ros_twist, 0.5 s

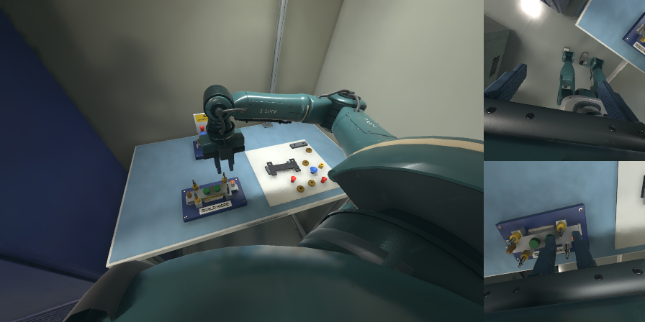R 400 -191 107, 0 0 -100, -29 -96 0, 27. L 300 217 336, 0 0 -100, 0 -100 0, 110. Base. Head -34 46. Camera 96 -45 477, 58 -40 -71, -57 -82 0

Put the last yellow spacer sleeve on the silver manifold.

right_twist: {linear: {x: -0.048, y: -0.144, z: -0.022}, angular: {x: 0.00, y: 0.00, z: 0.00}}
right_gripper: {position: 0.027}
left_twist: {linear: {x: 0.000, y: 0.000, z: 0.000}, angular: {x: 0.00, y: 0.00, z: 0.00}}
left_gripper: {position: 0.110}
cmd_vel: {linear: {x: 0.000, y: 0.000}, angular: {z: 0.000}}
head: {pan: 0.00, tilt: 0.00}
